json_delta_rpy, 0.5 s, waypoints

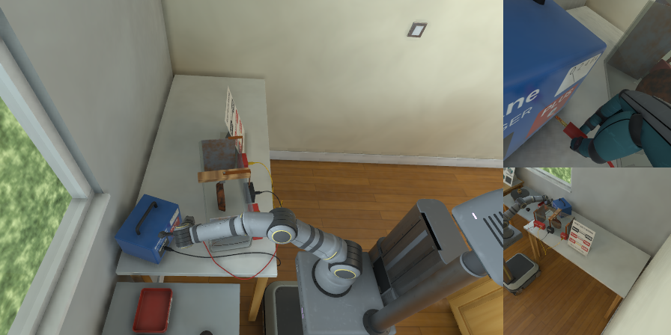R 615 -168 866, 21 -4 -98, -20 -98 0, 0, tips 14 33 104, 13 54 106, 5 38 53. Base. Camera 432 383 1906, -6 -65 -76, -100 2 7

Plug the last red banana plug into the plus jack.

{"arm": {"position": {"x": 3.8, "y": -3.7, "z": -0.9}, "rotation": {"roll": 0.0, "pitch": 0.1, "yaw": 0.5}, "thumb": {"thumb_x": 0.0, "thumb_y": 12.1, "thumb_z": -4.9}, "index": {"index_x": 2.7, "index_y": -13.1, "index_z": -4.3}, "middle": {"middle_x": 0.0, "middle_y": -0.2, "middle_z": 0.3}}, "base": {"forward": 0.2, "left": 0.0, "turn_left": 0.0}}
